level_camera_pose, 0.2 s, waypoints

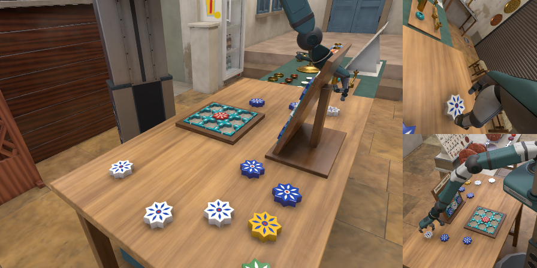R 460 332 818, 2 99 -15, 100 -2 5, 37, tips 15 11 125, 15 82 125, 6 43 74. Base. Camera 392, -2 49 87, 100 4 0
R615583454502599485600498505037t500500500i500500500m500500500 B500500500

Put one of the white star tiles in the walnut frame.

R615588455503599485600498505036 B500500501
